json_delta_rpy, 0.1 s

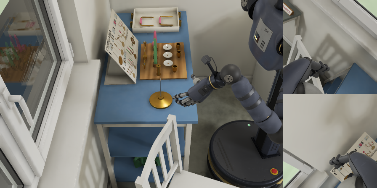R 501 -267 616, 74 56 -36, 51 -83 -25, 96, tips 15 -12 123, 23 106 124, 6 106 125, -10 40 66, -21 39 60. L 551 219 394, 25 -80 -55, -75 -52 42, 96, tips 15 12 123, 21 -106 124, 4 -106 125, -13 -107 122, -28 -104 102. Base. Camera 843 1122 1332, -9 -69 -72, -98 18 -6

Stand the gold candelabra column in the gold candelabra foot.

{"right": {"position": {"x": 1.1, "y": 5.1, "z": -5.9}, "rotation": {"roll": 6.2, "pitch": 0.8, "yaw": 1.8}}}
